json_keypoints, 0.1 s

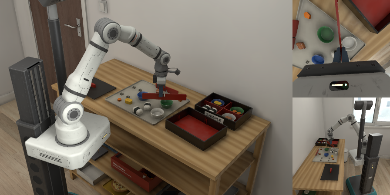R 341 455 125, 0 0 -100, 36 -93 0, 4. Base. Camera 912 -1049 1073, -34 78 -52, 92 40 0
{"arm": {"points": [341.6, 454.5, 244.7, 336.8, 465.9, 124.8, 345.4, 443.8, 124.7]}, "base": [0.0, 0.0, 0.000]}

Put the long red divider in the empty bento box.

{"arm": {"points": [405.5, 428.2, 245.0, 405.1, 437.8, 124.9, 407.7, 418.0, 125.0]}, "base": [0.1, 0.0, 0.000]}
